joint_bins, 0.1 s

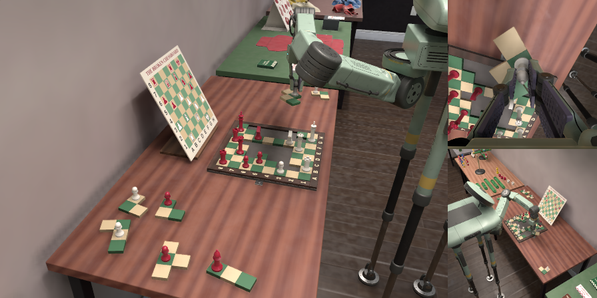R joints -45 109 71 126 64 93 -9, 549 -141 173, 0 -1 -100, -97 -24 0, 17. Torso joints 617. Base. Camera 512 1240 731, 19 -83 -53, -97 -22 1

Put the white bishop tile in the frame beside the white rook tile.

110 125 125 133 127 130 125 1 128 128 128 128
